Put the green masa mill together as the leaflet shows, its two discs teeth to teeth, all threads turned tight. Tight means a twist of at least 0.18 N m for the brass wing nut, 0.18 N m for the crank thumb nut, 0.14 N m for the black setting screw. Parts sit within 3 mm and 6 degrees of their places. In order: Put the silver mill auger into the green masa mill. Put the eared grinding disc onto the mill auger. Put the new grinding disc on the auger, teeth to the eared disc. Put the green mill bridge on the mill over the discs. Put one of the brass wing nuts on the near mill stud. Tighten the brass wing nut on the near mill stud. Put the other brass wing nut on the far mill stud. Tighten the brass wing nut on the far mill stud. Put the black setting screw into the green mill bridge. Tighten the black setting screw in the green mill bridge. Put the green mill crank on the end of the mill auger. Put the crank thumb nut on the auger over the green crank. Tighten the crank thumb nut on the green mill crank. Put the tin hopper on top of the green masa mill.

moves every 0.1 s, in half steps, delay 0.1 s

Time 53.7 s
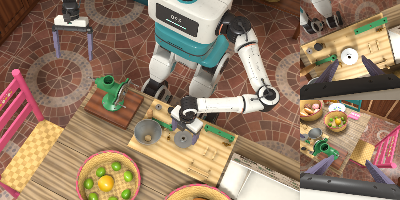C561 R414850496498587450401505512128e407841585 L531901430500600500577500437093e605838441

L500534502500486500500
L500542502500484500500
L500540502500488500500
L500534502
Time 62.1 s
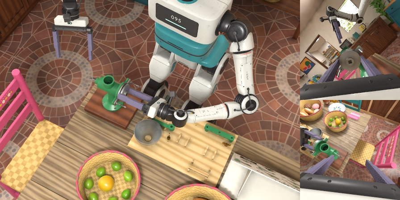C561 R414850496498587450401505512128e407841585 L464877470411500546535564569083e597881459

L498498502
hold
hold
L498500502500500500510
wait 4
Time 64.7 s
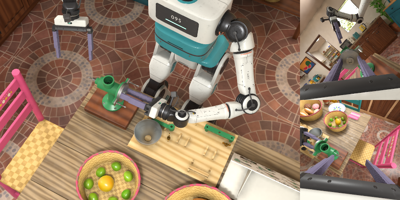C561 R415850496498587450401505512128e407841585 L466877469411500545535564569060e598880459

L518500491500500500476
L537504484500500494500
L557510479499500486500
L575518473497498472500
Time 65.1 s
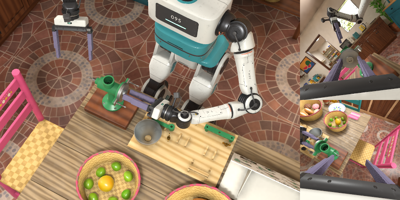C561 R414850496498587450401505512128e407841585 L470877467411501545536563569060e602879459

L587524472498498458500
L595528470498496450500
L599530470496494448500
L601530470496494448500
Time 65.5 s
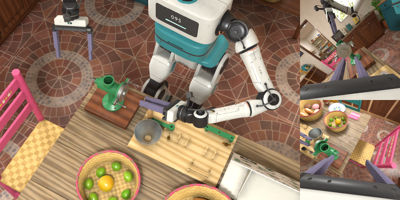C561 R414850496498587450401505512128e407841585 L489882461414528543551552569036e619863454

L603528469494492448500
L606524467494490448500
L606522467494488450500
L606522467492486450500
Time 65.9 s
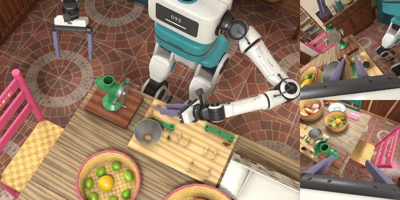C561 R414850496498587450401505512128e407841585 L511888454429560535562532572036e631846455

L606522467490486450500
L606520465490484452500
L608520465488482451500
L610520465486482451500
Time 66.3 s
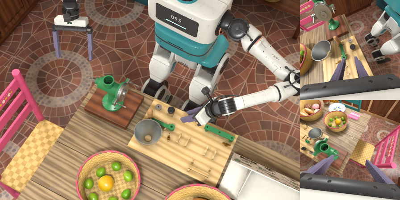C561 R414850496498587450401505512128e407841585 L535892447452585523561513578036e637837459

L610520465484482451500
L606518467484482453500
L597516470484482457500
L573510477487486467500
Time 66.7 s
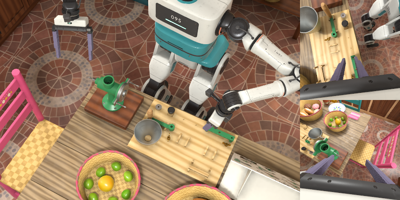C561 R414850496498587450401505512128e407841585 L559896439482598508552502586036e641833461

L547506484491490478500
L522504493
L506502498
hold
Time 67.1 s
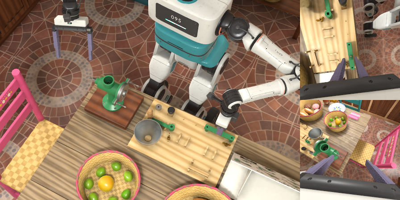C561 R414850496498587450401505512128e407841585 L570898436499600500544500590036e641833462

hold
hold
L500510502
L500522504
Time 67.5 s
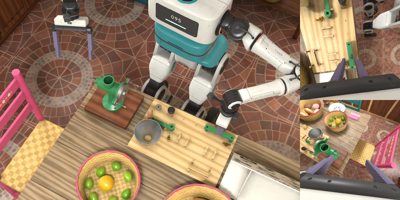C561 R414850496498587450401505512128e407841585 L570898436499600500545500589036e641833462

L500534504500500498500
L500542504
L500540502500502500500
L500534502
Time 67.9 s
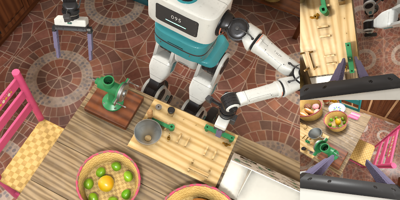C561 R414850496498587450401505512128e407841585 L570906437500600500545499589036e641834462

L500524500
L500514500
hold
L500502500
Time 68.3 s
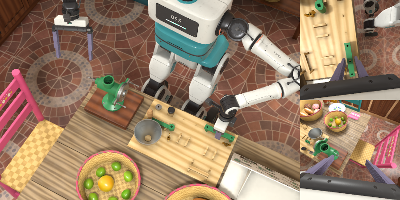C561 R414850496498587450401505512128e407841585 L570910437500600500545500589036e641835462

L500500500498500500464
hold
hold
hold
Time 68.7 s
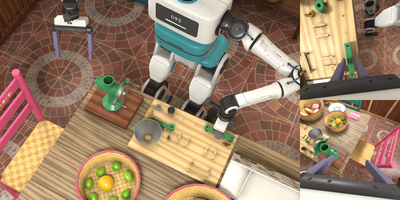C561 R414850496498587450401505512128e407841585 L570910437500600500545500589036e641835462

hold
hold
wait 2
L500490500
L498480500502498500500
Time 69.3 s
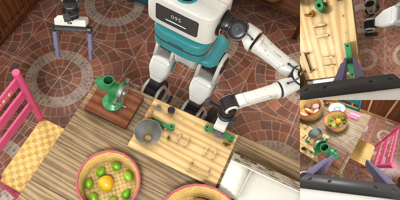C561 R414850496498587450401505512128e407841585 L570910437500600500545500589021e641835462

L488466503504494504500
L474456507506486508500
L451458514509474516500
L427466519515462523500e487498485
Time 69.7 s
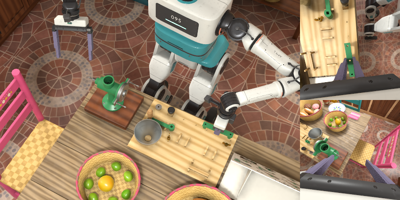C561 R414850496498587450401505512128e407841585 L566903438495600503538499592021e641835461

L417472522521456525500
L413472520525454525500
L411474524529454525500
L411472524531454525500
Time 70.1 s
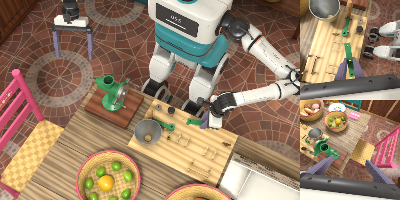C561 R414850496498587450401505512128e407842585 L548897442474596514507487599021e637835458

L411470524533456523500
L411470522535458522500
L411470522537458520500
L411470522539458518500
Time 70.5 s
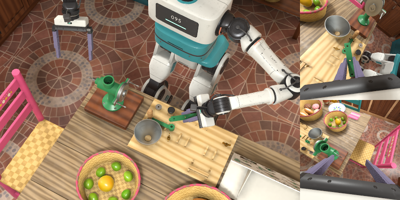C561 R414850496498587450401505512128e407842585 L528891448452584526479461589021e632839454

L411468522543462518500
L411468522545464518500
L413468522547466516500
L417468522547470514500
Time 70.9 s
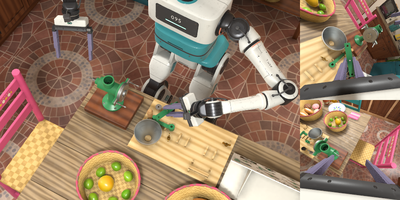C561 R414850496498587450401505512128e407842585 L509884452434567534463431562021e626844451

L419468520548474512500
L425472519546476512500
L445478514534482510500
L466484508522490505500
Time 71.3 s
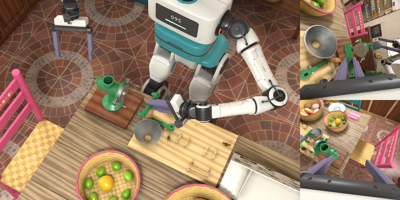C561 R414850496498587450401505512128e407842585 L492878457421547541461412527021e618851449

L484492503510496502500
L496498502
L500498502500500502500
hold
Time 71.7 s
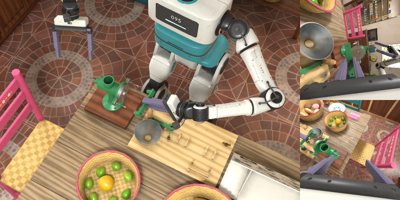C561 R414850496498587450401505512128e407842585 L488876457419543541462410519021e615853448

hold
hold
hold
L496500502504500506500
L492500504507500514500
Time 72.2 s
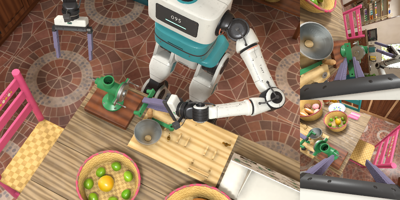C561 R414850496498587450401505512128e407842585 L488876457419542541463409519021e615854448

L488500507513500525500
L484500509515500531500e499546522
L484500509517500531500
L484498509517500531500
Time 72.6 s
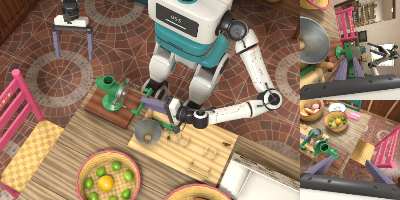C561 R414850496498587450401505512128e407842585 L485876459413522545481402510021e615861452

L484500507513498527500
L484500507511498523500
L486498509
L488498507502500504500
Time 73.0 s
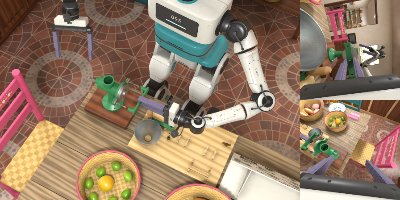C561 R414850496498587450401505512128e407841585 L482877461411501545499400501021e612873458

L494498506
L498500502
hold
hold
L498498502
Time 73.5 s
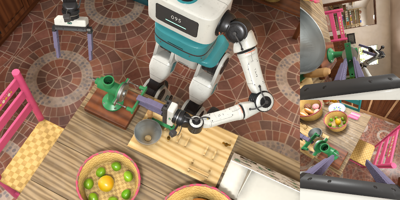C561 R414850496498587450401505512128e407841585 L480876461411501545500400501021e611874458

L496498504
L496498504
L496500502
hold
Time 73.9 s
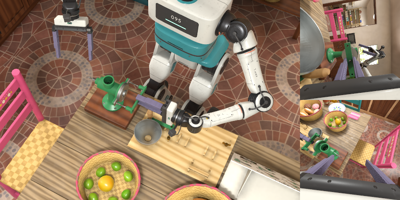C561 R414850496498587450401505512128e407841585 L480876462411501545500400501021e610874458

hold
L498498502
hold
L498498500
hold
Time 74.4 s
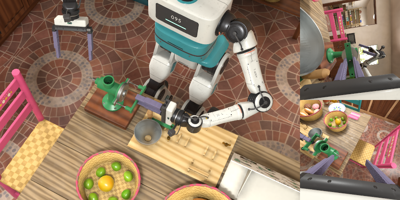C561 R414850496498587450401505512128e407841585 L479876462411501545500400501021e610874458

hold
L498498502
L496498502
L494500504
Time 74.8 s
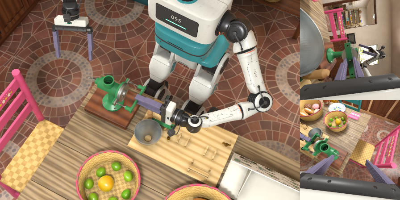C561 R414850496498587450401505512128e407842585 L479876462411501545500400501021e610874458

hold
hold
hold
L492498506
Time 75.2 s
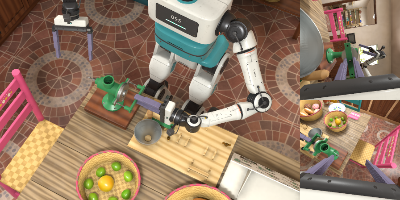C561 R414850496498587450401505512128e407841585 L478876463411501545500400501021e609875458

L481498511
L473498515
L469498515
L469498515
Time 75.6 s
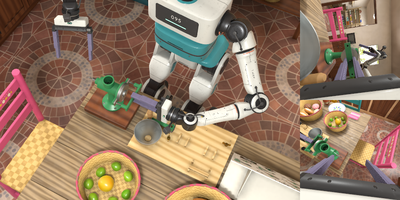C561 R414850496498587450401505512128e407842585 L474876465411501545500400501021e606875457

L473498515
L482500509
L488500505
hold
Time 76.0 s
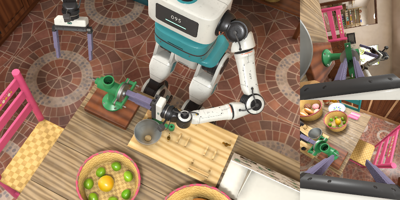C561 R414850496498587450401505512128e407841585 L469876467411501545500400501021e602876457

L496498502
hold
hold
L500500500
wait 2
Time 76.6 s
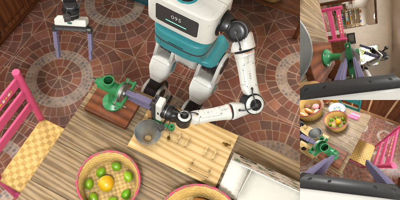C561 R414850496498587450401505512128e407841585 L468876467411501545500400501021e601877457

hold
L498500502500500500512
hold
hold
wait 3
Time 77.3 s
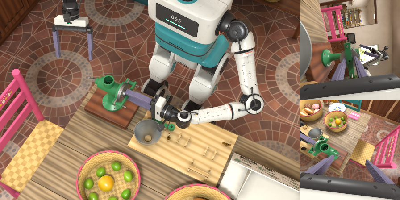C561 R414850496498587450401505512128e407841585 L468876468411500545500400501033e601877457

hold
L502500498
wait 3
L506500496
L516500493500502500494
